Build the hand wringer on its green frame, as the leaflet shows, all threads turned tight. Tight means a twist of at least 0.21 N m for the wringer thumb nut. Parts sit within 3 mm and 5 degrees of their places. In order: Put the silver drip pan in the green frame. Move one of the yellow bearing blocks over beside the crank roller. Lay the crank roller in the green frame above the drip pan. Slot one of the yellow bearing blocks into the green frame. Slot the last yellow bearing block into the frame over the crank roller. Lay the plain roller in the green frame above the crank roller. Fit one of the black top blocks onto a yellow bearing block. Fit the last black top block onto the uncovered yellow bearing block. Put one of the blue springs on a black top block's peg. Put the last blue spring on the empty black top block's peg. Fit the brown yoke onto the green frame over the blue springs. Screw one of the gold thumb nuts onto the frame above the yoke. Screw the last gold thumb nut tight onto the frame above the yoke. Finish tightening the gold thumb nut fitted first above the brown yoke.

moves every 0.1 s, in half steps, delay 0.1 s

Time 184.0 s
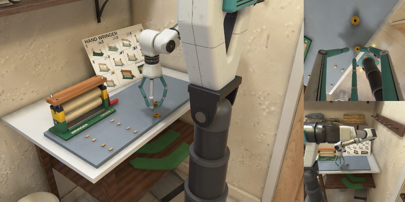C529 R499656515500600500581500442039t500474700i522513699m477513699e571545554

R507514497500500500500
R503504497
hold
hold
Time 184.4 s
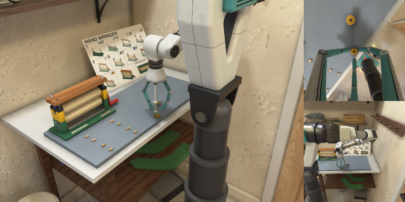C529 R501660516500600500581500442039t500474700i522513699m477513699e573547554

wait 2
R499500496500496500500
R499502496500490500500
R499506496500486500500
R499506496500484500500e496494501
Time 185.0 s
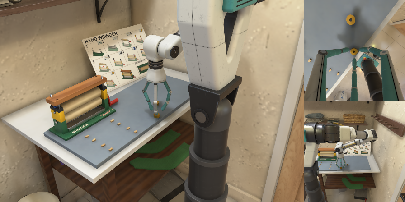C529 R501661515500600500583500444039t500474700i522513699m477513699e573547554

R500510496500488500500
R499514496500492500500
R500520496
R500522496
